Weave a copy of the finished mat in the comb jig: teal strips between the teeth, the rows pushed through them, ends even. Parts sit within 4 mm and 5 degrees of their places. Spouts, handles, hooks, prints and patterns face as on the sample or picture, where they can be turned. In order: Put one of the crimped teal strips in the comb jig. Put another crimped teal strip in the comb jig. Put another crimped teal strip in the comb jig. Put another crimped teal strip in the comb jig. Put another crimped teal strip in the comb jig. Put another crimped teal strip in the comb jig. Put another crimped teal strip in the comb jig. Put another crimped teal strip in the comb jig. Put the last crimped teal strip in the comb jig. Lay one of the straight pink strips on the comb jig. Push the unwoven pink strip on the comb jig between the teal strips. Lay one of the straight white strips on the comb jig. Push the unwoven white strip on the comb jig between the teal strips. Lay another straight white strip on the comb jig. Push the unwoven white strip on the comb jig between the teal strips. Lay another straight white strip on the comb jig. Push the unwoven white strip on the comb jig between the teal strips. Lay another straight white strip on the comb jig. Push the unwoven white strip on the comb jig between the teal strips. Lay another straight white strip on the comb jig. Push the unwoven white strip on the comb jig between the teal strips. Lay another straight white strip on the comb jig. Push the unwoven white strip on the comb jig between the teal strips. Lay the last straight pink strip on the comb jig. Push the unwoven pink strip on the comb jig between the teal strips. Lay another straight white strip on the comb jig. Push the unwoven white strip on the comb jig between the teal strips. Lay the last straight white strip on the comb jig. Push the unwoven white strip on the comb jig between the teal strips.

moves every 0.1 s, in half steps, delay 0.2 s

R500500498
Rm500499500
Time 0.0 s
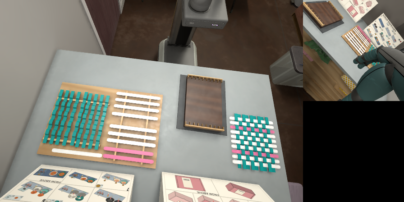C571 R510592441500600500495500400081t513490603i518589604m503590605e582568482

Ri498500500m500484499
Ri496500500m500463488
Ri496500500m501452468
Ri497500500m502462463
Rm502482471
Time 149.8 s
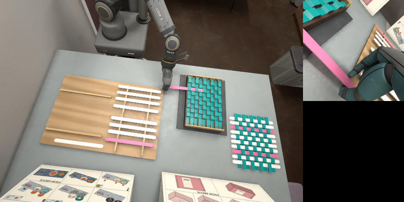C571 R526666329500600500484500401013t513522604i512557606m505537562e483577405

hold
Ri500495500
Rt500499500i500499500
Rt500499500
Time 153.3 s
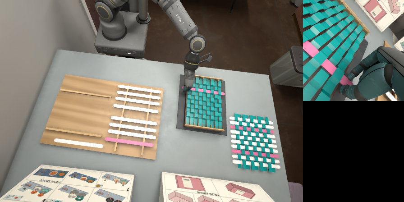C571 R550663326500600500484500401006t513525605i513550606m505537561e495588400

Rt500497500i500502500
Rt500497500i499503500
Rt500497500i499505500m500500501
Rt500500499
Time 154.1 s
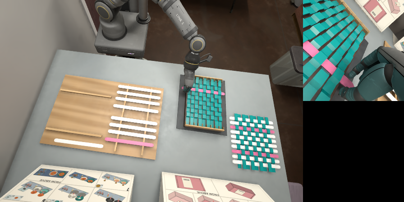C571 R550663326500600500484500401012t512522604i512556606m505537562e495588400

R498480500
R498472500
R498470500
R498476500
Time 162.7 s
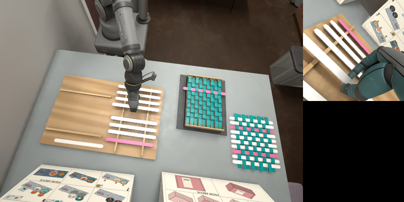C571 R489659299500600500487500401005t512528604i513553605m505537561e470577393

R587470522
R593480523
R593492523
R595504524
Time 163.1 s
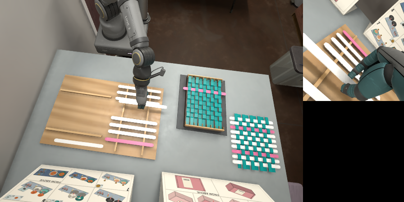C571 R499654302500600499487499401005t512528604i513553605m505537561e472576395

R595522524498500500500
R591540525
R570548518
R543546511
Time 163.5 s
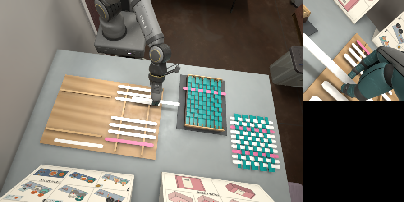C571 R512654305500600499487499401005t512528604i513553605m505537561e478578396

R519532505
R503518503500500500500
hold
hold
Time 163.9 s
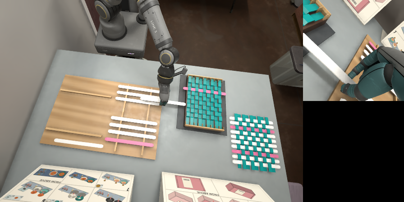C571 R521661308500600499487499401005t512528604i513553605m505537561e484582395

R498500500
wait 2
R502504499
R505508497
R511510497
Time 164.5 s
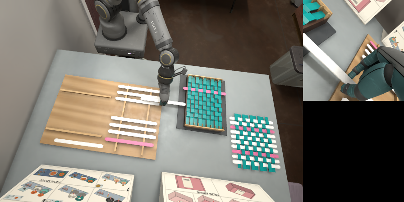C571 R521662308500600499487498401005t512528604i513553605m505537561e484582395

R516508496
R521502497
R523498498
R524496496
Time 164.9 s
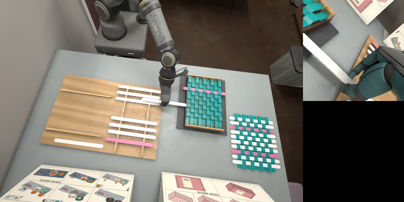C571 R523663307500600499487499401005t512528604i513553605m505537561e485583394

R524494496
R524498496
R524500496
R524500496
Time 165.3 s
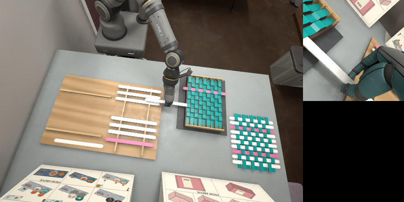C571 R527663307500600499487499401005t512528604i513553605m505537561e487585393

R524500496
R526500496
R526500496
R526500496
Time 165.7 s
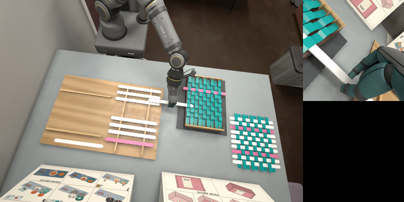C571 R531663306500600499487499401005t512528604i513553605m505537561e489587392

R526498494
R533498494
R539498493
R545498493
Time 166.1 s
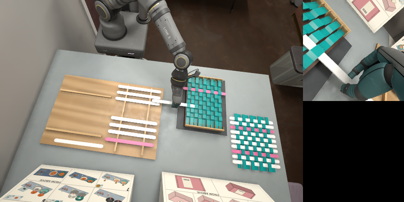C571 R535663306500600499487499401005t512528604i513553605m505537561e491589391

R549500492
R545500493
R539500493
R524500496
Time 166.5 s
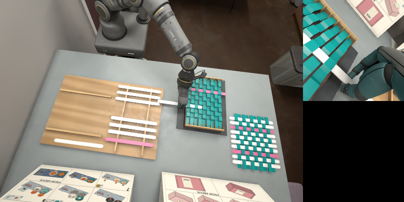C571 R543663305500600499487499401005t512528604i513553605m505537561e494594389

hold
hold
R500498500
hold
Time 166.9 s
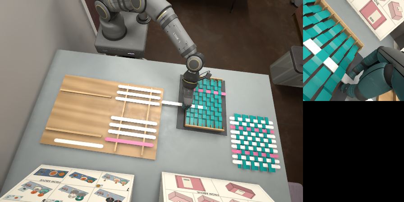C571 R547663304500600499487499401005t512528604i513553605m505537561e496598388

hold
Rt500501500i500499500
Rt499500500i500499500
Rt500499500i500501500
Rt500498500i500502500
Rt500497500i500503500
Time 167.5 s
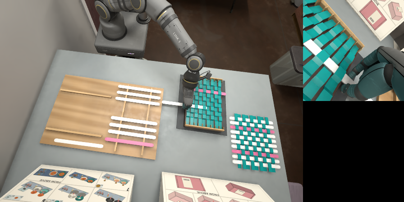C571 R547663304500600499487499401005t512528605i513553605m505537561e496598388

Rt500497500i500504500
Rt501495500i500502500m500500501
hold
hold
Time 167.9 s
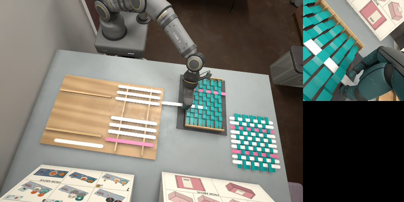C571 R547663304500600499487499401010t512525605i513557605m505537561e496598388

Rt500499500
R496496501
R489492501
R472488503
R449490506
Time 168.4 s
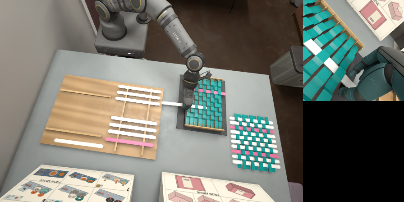C571 R547663304500600499487499401013t513521605i513557605m506537562e496598388

R421492509
R396496513
R387496515502500499500
R389498515
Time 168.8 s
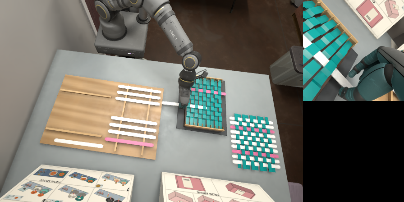C571 R541662305500600498487498401013t513521605i513557605m506537562e493593390

R408498512
R434498510
R457498506
hold
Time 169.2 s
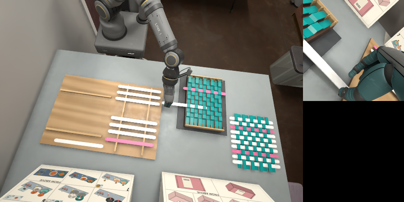C571 R525662307501600499487499401013t513521605i513557605m506537562e485583394

hold
hold
hold
R506502500502502500500
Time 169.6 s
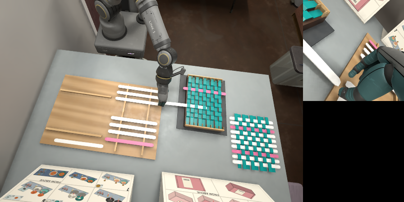C571 R520662308500600499487499401013t513521605i513557605m506537562e483581395

R513508497
R519516497502504500500
R517524496
R513524497
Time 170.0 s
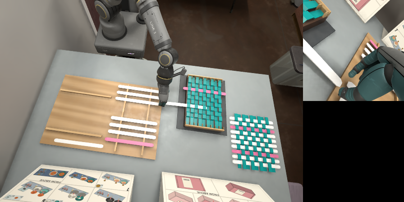C571 R521662308500600500486500401013t513521605i513557605m506537562e483582395

R505522497500502500500
R500514498
hold
hold
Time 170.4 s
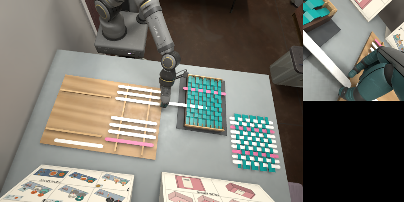C571 R523666307500600500485500401013t513521605i513557605m506537562e486584393

Rt500504500i500497500
Rt500506500i500495500
hold
Rt500505500i500495500
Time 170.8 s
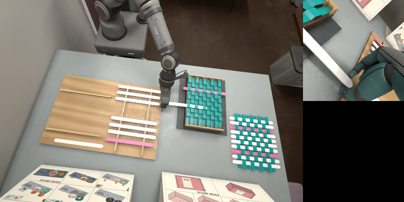C571 R523667307500600500484500401011t513523605i513556605m506537562e487585393

Rt500505500i501495500
Rt500501499i500498499
R498498500t500501499i500499499
R498492500m500499499
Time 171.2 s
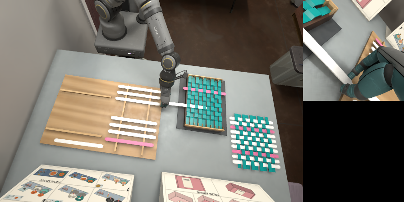C571 R523667307500600500484500401005t513527605i513552606m506537562e487585393

R498486500
R496480499
R496478501
hold
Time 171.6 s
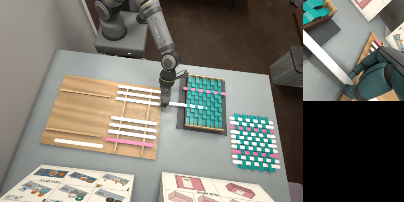C571 R523666307500600500484500401005t513527604i513552605m506536561e486585393

hold
R498496500
hold
hold
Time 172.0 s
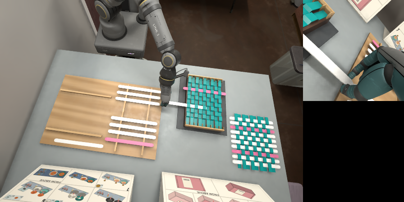C571 R523663307500600500484500401005t513527604i513552605m506536561e485584394

R507498498
R517498496
R534498494
R547498493
R558498492
R564498491
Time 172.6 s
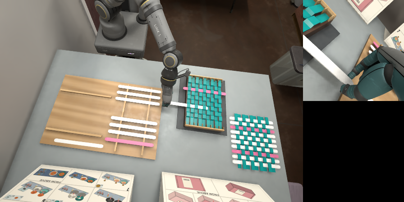C571 R525663307500600500484500401005t513527604i513552605m506536561e486585393

R564500491
R564500491
R562500491
R560498492
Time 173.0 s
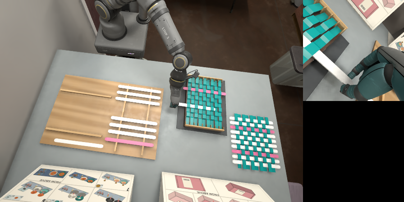C571 R534663306500600500484500401005t513527604i513552605m506536561e491590391

R549498492
R534498494499500498500
R519500497
R509500498
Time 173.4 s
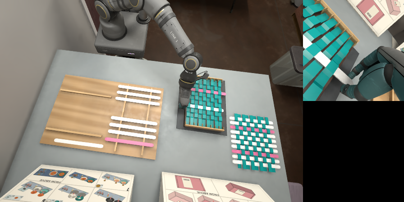C571 R543663304500600500484500401005t513527604i513552605m506536561e495596388

hold
hold
hold
hold
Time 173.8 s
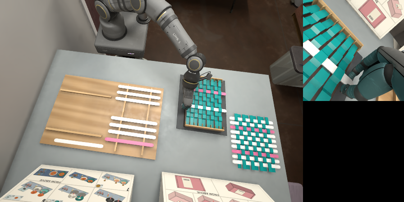C571 R547663304500600500484500401005t513527604i513552605m506536561e496598387

Rt500501500
Rt499500500i500499500
Rt500499500i500501500
Rt500498500i500502500
Rt500498500i500503500
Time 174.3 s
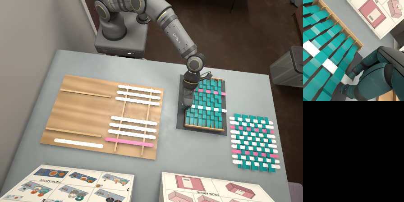C571 R547663304501600500484500401006t512526604i513552605m506536561e496598387

Rt500498500
Rt500498500m500500501
hold
R498492500i500501500
R498482500
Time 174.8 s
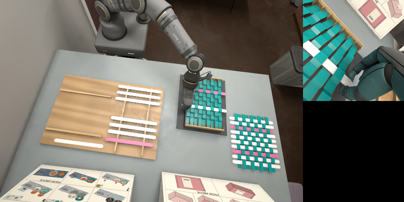C571 R547663304501600500484500401010t512523604i513555605m506536562e496598387

R490468498
R477454494
R448450485
R412454474
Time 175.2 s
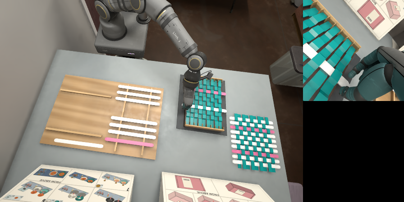C571 R547661304501600500484500401011t512523604i513556605m506536562e496598387

R379466463500498500500
R358478456
R345488453
R341494452
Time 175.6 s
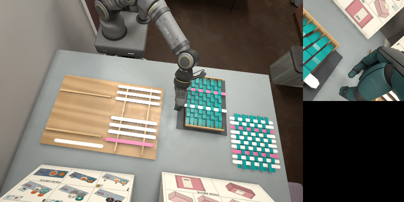C571 R534654300501600500485500401011t512523604i513556605m506536562e490591388

R339500451501498502500
R339506453
R350514456500498500500
R368524460
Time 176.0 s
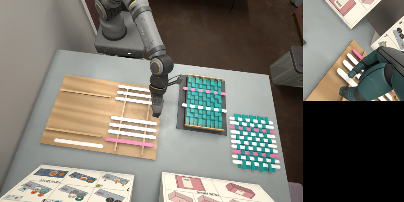C571 R510653292500600500486500401011t512523604i513556605m506536562e480584387

R400530471
R435534481
R465528491
R483518496
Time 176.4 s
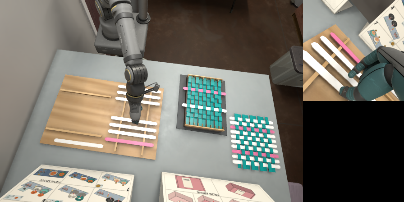C571 R492656286500600500487500401011t512523604i513556605m506536562e471583384

hold
hold
hold
hold
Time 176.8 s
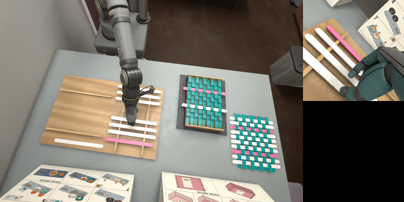C571 R487660285500600500486500401011t512523604i513556605m506536562e470583382

R500508500
R500516500
R500528500
R498532500
R498530500500498502500
R498526500
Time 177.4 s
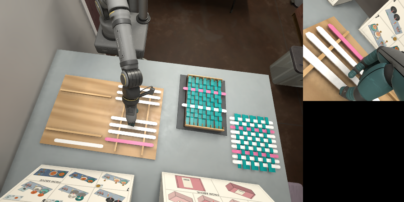C571 R487661285500600500486500401011t512523604i513556605m506536562e471584381

hold
R498508501500500500500
R498502501
Rt501503500i500498500
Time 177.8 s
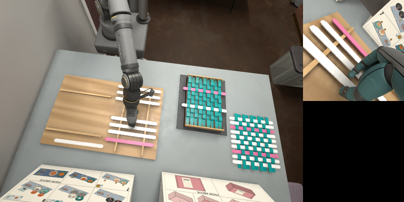C571 R487666285499600500487500401011t512523604i513556605m506536562e472586380

Rt500505500i500496500
Ri500496500
Rt500504500i500495500
Rt500501500i500498500
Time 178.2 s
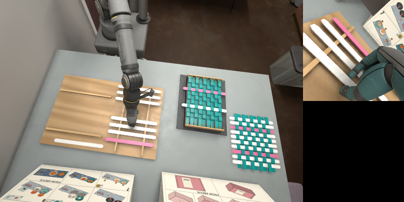C571 R487667285500600500487500401009t513524604i513555605m506536562e472586380

hold
Ri500500499m500500499
R498494500
R498486500
